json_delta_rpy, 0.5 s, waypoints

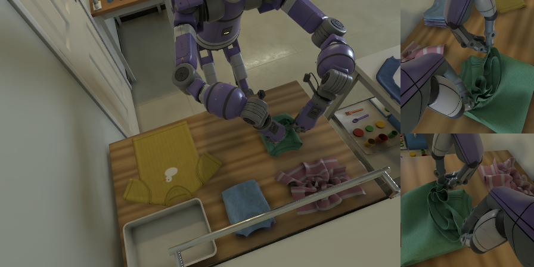R 608 -50 87, -35 0 -94, 66 71 -24, 0, tips 14 43 123, 21 55 125, 4 54 125, -12 50 122. L 602 69 83, -35 1 -94, -66 70 25, 0, tips 16 -47 122, 16 -60 126, 3 -53 124, -13 -50 122. Base. Camera 966 -359 872, -50 6 -86, 31 94 -11

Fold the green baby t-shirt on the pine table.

{"right": {"position": {"x": 18.7, "y": 0.3, "z": -36.0}, "rotation": {"roll": -0.3, "pitch": 2.4, "yaw": -0.3}, "thumb": {"thumb_x": 2.6, "thumb_y": 16.1, "thumb_z": -7.1}, "index": {"index_x": -0.9, "index_y": -9.7, "index_z": -4.3}, "middle": {"middle_x": 0.3, "middle_y": -5.0, "middle_z": -2.3}, "ring": {"ring_x": 0.0, "ring_y": -0.1, "ring_z": 0.0}}, "left": {"position": {"x": 17.7, "y": -0.3, "z": -34.3}, "rotation": {"roll": 0.2, "pitch": 2.6, "yaw": 0.0}, "thumb": {"thumb_x": 3.2, "thumb_y": -23.3, "thumb_z": -13.2}, "index": {"index_x": 3.5, "index_y": 22.8, "index_z": -8.9}, "middle": {"middle_x": 1.3, "middle_y": 7.6, "middle_z": -3.8}, "ring": {"ring_x": 0.0, "ring_y": -0.3, "ring_z": 0.0}}, "base": {"forward": -0.3, "left": 0.2, "turn_left": 0.0}}
